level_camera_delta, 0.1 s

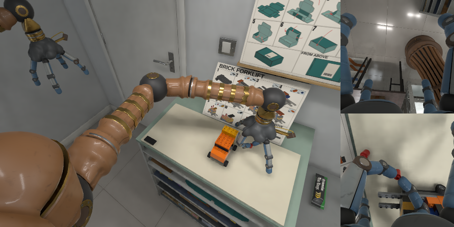R 311 698 445, 0 100 1, -97 0 -23, 11, tips 0 -15 163, 128 0 171, 0 16 163, -128 0 171. L -550 413 690, 0 100 0, 96 0 29, 195, tips 0 110 179, 110 0 179, 0 -110 179, -110 0 179. Base. Camera 748, -6 71 70, 100 9 0

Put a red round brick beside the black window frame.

R500454500500500500489t500503498i499500500m500495497r501500501 L500500500 B500500500
